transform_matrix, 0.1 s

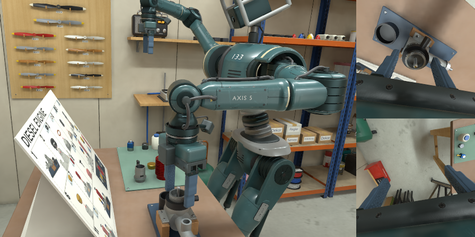R 387 -277 368, 0 0 -100, 0 100 0, 110. L 460 485 96, -1 0 -100, -28 96 1, 64. Base. Camera 630 991 403, -29 -92 -26, -96 29 5
right matrix: -1.000 0.001 0.000 0.387 0.001 1.000 0.000 -0.277 0.000 0.000 -1.000 0.368; gripper: 0.110
left matrix: -0.959 -0.284 -0.008 0.460 -0.284 0.959 0.003 0.485 0.006 0.005 -1.000 0.096; gripper: 0.064
base: 0.000 0.000 0.000

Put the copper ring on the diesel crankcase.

right matrix: -1.000 0.001 0.001 0.387 0.001 1.000 0.000 -0.277 -0.001 0.000 -1.000 0.368
left matrix: -0.945 -0.326 -0.008 0.440 -0.326 0.945 0.003 0.469 0.006 0.005 -1.000 0.110
